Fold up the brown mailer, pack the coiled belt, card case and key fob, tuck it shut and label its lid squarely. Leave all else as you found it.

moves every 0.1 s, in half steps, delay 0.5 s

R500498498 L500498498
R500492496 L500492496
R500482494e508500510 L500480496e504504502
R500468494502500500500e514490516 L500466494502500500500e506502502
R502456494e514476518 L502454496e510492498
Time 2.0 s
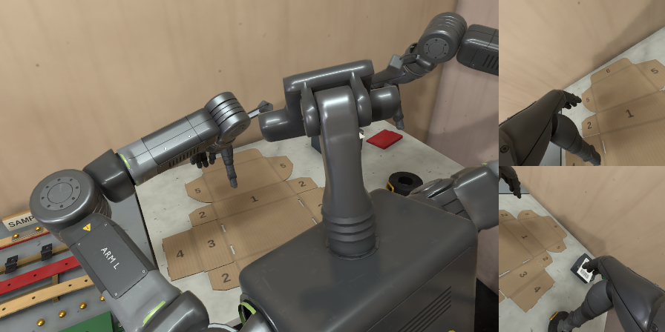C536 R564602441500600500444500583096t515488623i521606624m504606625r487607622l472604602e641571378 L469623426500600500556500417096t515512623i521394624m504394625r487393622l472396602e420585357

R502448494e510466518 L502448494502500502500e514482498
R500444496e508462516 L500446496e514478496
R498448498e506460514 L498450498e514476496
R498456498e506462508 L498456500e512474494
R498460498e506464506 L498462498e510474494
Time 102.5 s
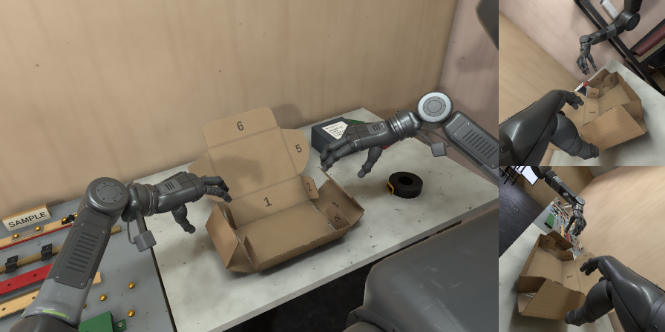C536 R541624422456589512410457490083t516497624i524596625m506596625r490540566l479539560e628619367 L464623392530589534423543453084t516503625i524404626m506404625r490460566l479461559e429598290

R484496470488530487500 L493486505480510498500
R484496470488530487500 L491488504478508497500
R487496475490526490500 L493490503482508498500
hold
R499498494498504500500 L500496500
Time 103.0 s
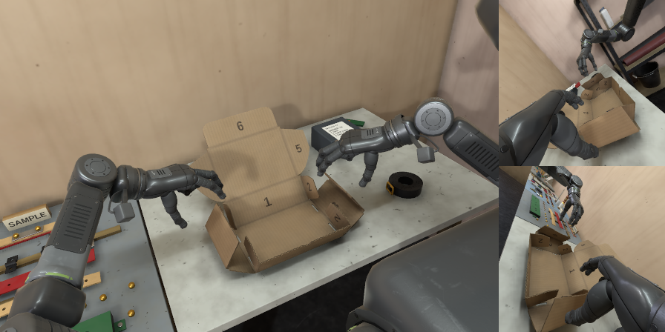C536 R539624414470595512407468519083t515497624i524596625m506596625r490540566l479539560e631620364 L461620392534593515420537454084t515503625i524404626m506404625r490460566l479461559e430593300

hold
hold
hold
hold
L501498496
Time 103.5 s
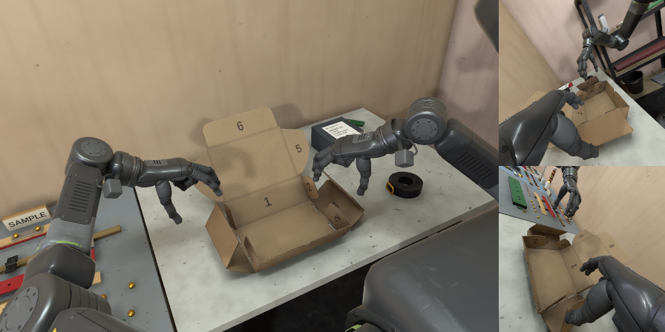C536 R536624409480597510411477539083t515497624i524596625m506596625r490540566l479539560e627621365 L459618392537593500417533454084t515503625i524404626m506404625r490460566l479461559e434589309

R503496497
hold
hold
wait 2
Lt514492501i500493498m500497500r500500501
L502498498t543467496i501480493m500487499r500501513l500499503
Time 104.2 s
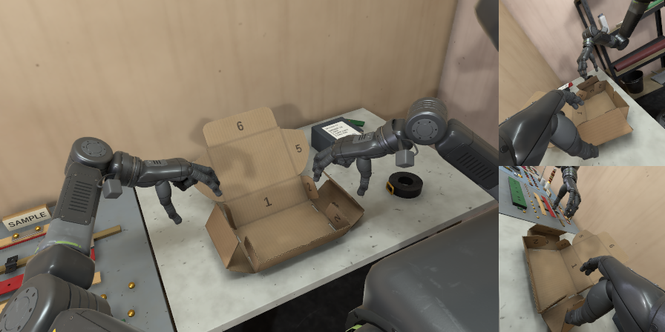C536 R536624409479597510411477539083t515497624i524596625m506596625r490540566l479539560e627622365 L459618392537593500417533454084t515503625i524404626m506404625r490460566l479461559e433589309

Lt557440480i502468485m499469495r496478546l497494526
Lt541422461i502464478m498451481r492427549l489462545
Lt499422453i501475482m498463483r492397516l477430529
Li501487489m499479487r496417486l482428503
Lt483476484m500490491
Lt492493495i500497496r500490490l500484489
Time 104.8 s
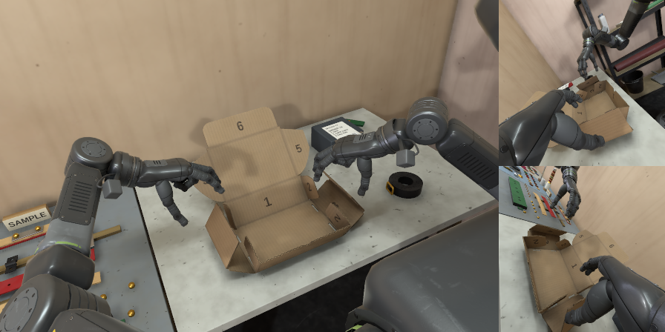C536 R536624409479597510411477539083t515497624i524596625m506596625r490540566l479539560e627621365 L459618392537593500417533454077t544485625i524391622m506396625r490461574l479461561e433589309

R498500498500502500500t500498500i500502500m500503500 L502500498t497497498i500499498m500497496l502492493
R488506489495512497500t500493499i500508499m500508500 L512512503498496500500i500500499m500499498l501494495
R476514476489524494500 L523528509495494497500t498499500i501497496m500500499l501496496
R468518470487530493500i500504500 L530538513493494494500
R466518470487532493500i500501500 L530538515493492494500t500501500
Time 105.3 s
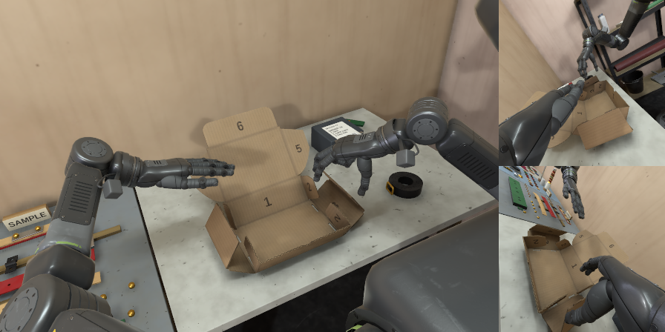C536 R536624409479597510411477539083t515497624i524596625m506596625r490540566l479539560e627621365 L459618392537593500417533454030t558398575i527359600m504348604r482357600l459384592e433589309

R468518470487534493500 L532536515493492496500t501500500l500501501
R469518471487534493500 L530536515495492497500i500497496l499498497e514512511
R468518470485532493500 L532536515495494495500
R467518472485532493500 L530538515495492495500t499500500
R468520470487532493500 L532540515493492494500
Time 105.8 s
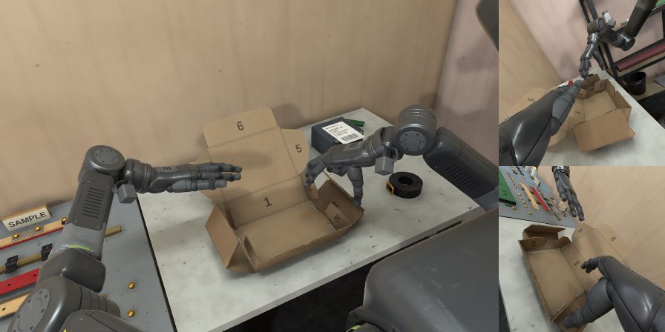C536 R531627404484599505418484555096t515491623i524604625m506603625r490540566l479539560e621624365 L464624395539592498420533450028t555396574i527360601m504347602r482356597l461379588e435591310

R469520473487532493500 L530536515495492497500
R473528476489528494500 L528538512495494497500
R478540481491524494500e473506490 L523542509497496497500
R486564489495514497500e501510488 L515546505
R494582501498506500500e519516480 L508548502500498500500
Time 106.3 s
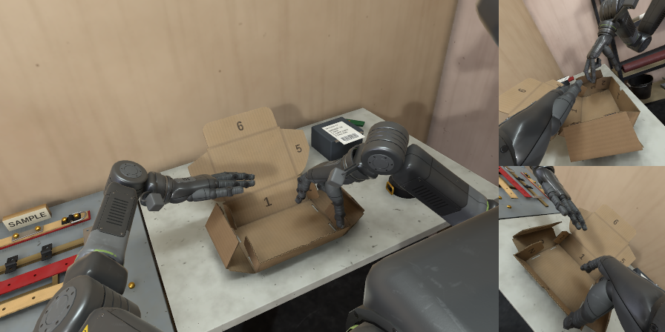C536 R523632397491600496437497578096t515490623i523600626m506603625r490540566l479539560e607628362 L472634399543590496425533442028t556396574i526360601m504347602r482356597l460380588e440596313

R499582504 L504544499l500498497
R502564502 L500534498
R502546500 L500526498
R502534500500500500500 L502522498
R503524497
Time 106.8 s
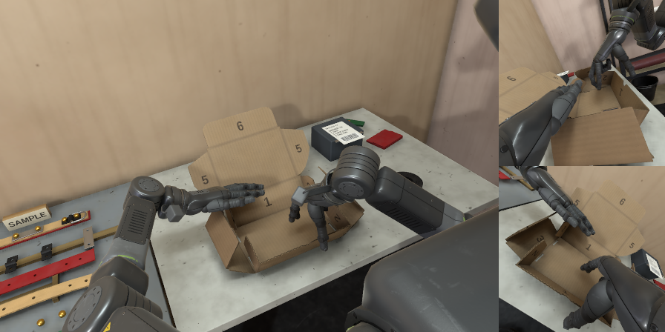C536 R516644392494599490454506589096t515490623i523600626m506603625r490540566l479539560e598631359 L477645401546589494428533438028t555396574i526360601m504347602r482356597l460379588e445601316

L500506500l499497496
Rm500503502
Ll499498496
Ll499498496
R502518500t500509501i500499499m500492502 L501504496498502500500l499498496
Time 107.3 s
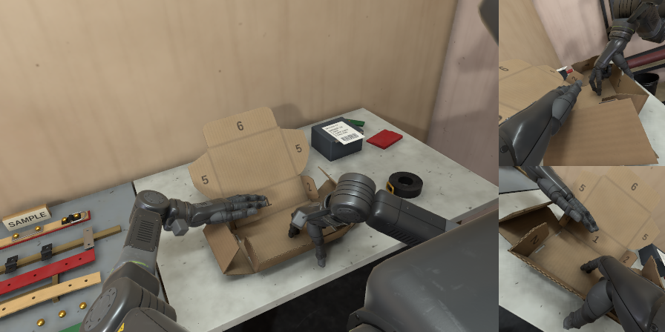C536 R516656393493599492455504589095t515490623i523600626m506602624r490540566l479539560e602634354 L477653401546589495429533438028t555396574i526360601m504347602r482356597l461379588e449604318

R501518504489498495500t500514501i500493499m500486501 L503508488498506500500l499498496
R499518506485498493500t499515501i500493499m500486501 L504510480498510498500l499498496
R499516506485500493500t499499500m500485501 L505512477498512498500l500501500
R499516504485500493500i501493499m500486502 L506514475498512498500l500499496
R499516504485500493500i501489500m500486502 L506514475497514497500
R499518504485500493500t501501500i500499500m499496502 L507514475497514497500l499498495
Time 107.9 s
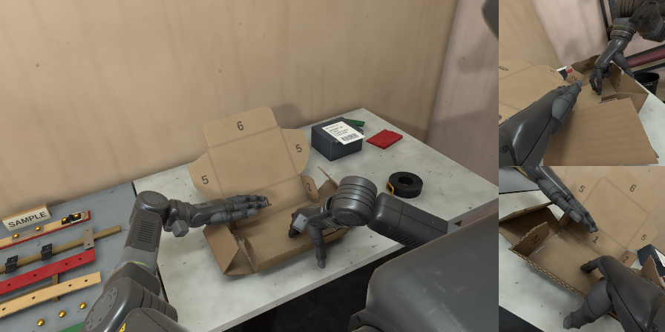C536 R516656393492599494455502589093t516492624i523599626m506602624r490540566l479539560e602635353 L477653401545589495428533439028t555396574i526360601m504347602r482356597l460378586e449604318

R499518506487500493500t501517501i499498500m499496501r500500499l500500498e492488517 L507510477499512496500r500500501l499499496
R499518506487500493500t502532499i499493500m499492500r500500497e495484521 L507512475499510496500l499500498
R500518508487500493500t503542496i499487500m499488499l501500497e495484523 L509514475499510496500l499500500
R501518506487500493500t503531495i499489500r500500497l501501497e494488519 L509516475500508498500r500501500l500500501
R501520506t504533491i498478497m500484497r500500497 L508518481504504499500i500501500r500500499l500501502
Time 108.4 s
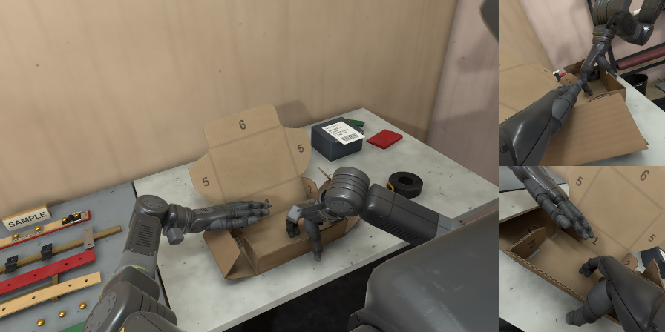C536 R515656396495599488455508589076t514496624i524587625m507587624r490540566l479539560e599633356 L478655396546588492423535446028t555396574i526359601m504347602r482355597l460376583e449605317

R501520504491502492500t505525493i498480497m500489498l501500498 L507518487504502501500i500497496r499500500l500501503
Rt505515497i499488499m500497501r500500497l500500498 Lr500501501
Rt504502500i500502501m500505503l500500498 Lr500501501l500501503
Rt503497501i500507502m500507503r499500497l500500498 Ll500502503
Rt503495501i500509502m500508503l500501498 Ll500502503
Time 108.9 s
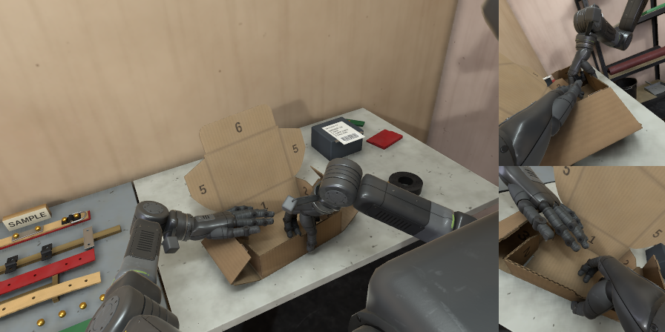C536 R514655398496598482454514588043t512519625i525581625m506572623r491540563l479539557e598629361 L479656391548587489420539454028t555396574i527359601m504347602r483355597l459375579e449606316

Rt502500501i501503502m500502503r499501499 L505508497498500502500i500501500
Rt501501500i501504502r500502500l500501500 L506510493500494502500i501497496e486504481
Rt501501500m501503503r500501502l500500502 L506512489501486504500l500502503e476508460
Rr500500503 L505512485501482504500l500502503
Rt501500500r500499503l501499503 L506510483503480505500l500503504
